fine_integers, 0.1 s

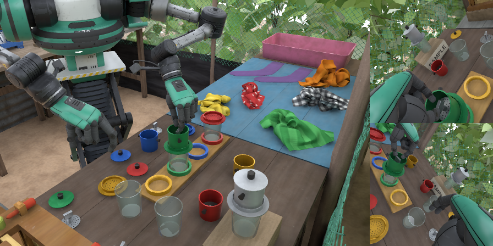R 562 -84 223, 0 0 -100, 51 86 0, 81, tips 15 -1 125, 24 95 126, 6 96 126, -10 40 66, -21 39 59. L 498 176 177, 0 0 -100, -99 -11 0, 4, tips 15 -33 124, 16 -61 126, 6 -44 74, -10 -41 66, -22 -40 59. Base. Camera 1230 -140 649, -78 36 -51, 42 91 -1
56185,-8356,22347,-8237,-30273,-37,8144,1541,-134,12461,2396,9463,12551,624,9557,12551,-970,4008,6583,-2137,3908,5940,49781,17593,17691,23346,-21010,11,417,1486,-3327,12389,1562,-6107,12588,648,-4381,7377,-993,-4064,6572,-2180,-3957,5913,0,0,0

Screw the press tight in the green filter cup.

56213,-8373,22325,-8237,-30268,-42,8166,1548,-198,12460,2392,9480,12549,620,9574,12551,-973,4012,6537,-2114,3911,5946,49805,17643,17697,27434,-15276,7,434,1494,-3305,12393,1553,-6040,12539,640,-4343,7363,-993,-3990,6624,-2086,-3865,5991,4,5,-3
